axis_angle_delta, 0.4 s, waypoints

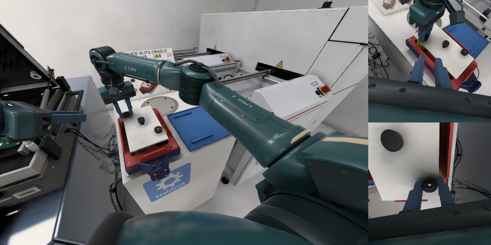R 585 -9 125, 0 0 -100, -19 98 0, 30. L 468 101 227, 53 -65 -55, -77 -64 1, 20. Base. Head -27 40. Camera 105 -38 428, 68 -34 -65, -45 -89 0

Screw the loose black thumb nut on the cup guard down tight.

right position: -0.1 0.1 0.0; rotation: 0.00 0.00 -1.00 52.4; gripper: 0.0
left position: 0.0 0.0 0.0; gripper: 2.1
base: 0.0 0.0 0.0
